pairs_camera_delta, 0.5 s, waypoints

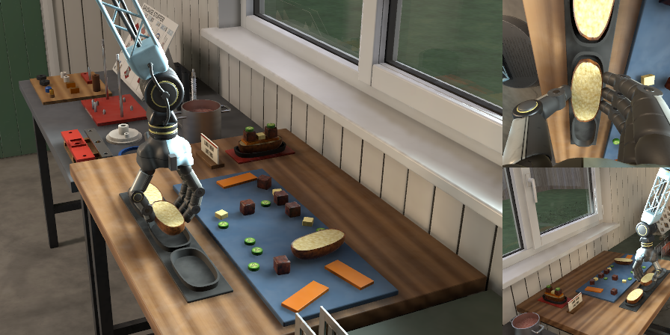R -185 92 1560, -1 91 41, 91 -16 38, 52, tips 0 -38 176, 30 35 178, 0 37 178, -30 36 178. Base. Camera 800, 0 -91 -42

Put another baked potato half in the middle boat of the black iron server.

position x=+1 y=+20 z=+11 rotation rx=+0.0 ry=+0.1 rz=+0.1 grip=+1 thumb thumb_x=+0 thumb_y=-1 thumb_z=+0 index index_x=+0 index_y=+1 index_z=+0 middle middle_x=+0 middle_y=+1 middle_z=+0 ring ring_x=+0 ring_y=+1 ring_z=+0 | base forward=+0 left=+0 turn_left=+0.0
